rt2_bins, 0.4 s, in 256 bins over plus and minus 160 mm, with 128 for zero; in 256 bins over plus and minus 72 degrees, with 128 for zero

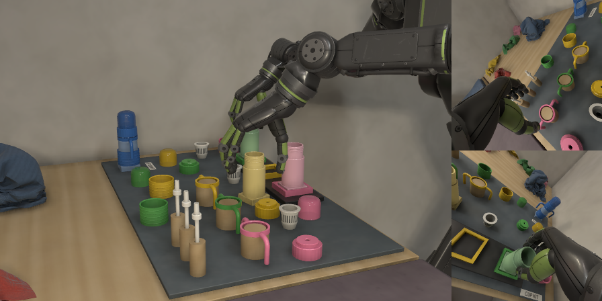R 372 -406 124, 0 0 -100, 99 -11 0, 42, tips 15 17 124, 21 74 126, 3 74 126, -12 68 122, -28 70 109. L 574 95 181, 0 -1 -100, -87 50 0, 68, tips 15 -6 125, 21 -89 125, 4 -88 125, -12 -89 122, -28 -91 108. Base. Camera 939 912 470, -34 -90 -28, -94 35 -1

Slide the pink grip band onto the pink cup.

0 129 122 148 128 128 129 60 128 117 128 128 141 127 128 140 128 128 143 128 128 143 128 128 128 67 128 128 128 75 128 128 128 128 128 128 128 128 128 128 128 128 128 128 128 128 128 128
